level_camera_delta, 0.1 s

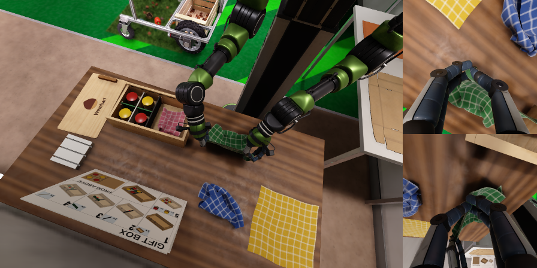R 62 697 295, 27 96 2, -5 0 100, 0, tips 0 -4 145, 12 2 147, -12 4 148. L 261 703 225, 7 94 -32, -98 0 -22, 0, tips 0 3 146, 12 -4 146, -12 -5 147. Base. Camera 813, 6 91 41, 100 -7 0

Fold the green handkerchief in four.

R496505491499501502500t500519489i500485492m500483491 L497505492499500500500t500480488i500515493m500516492 B500500500
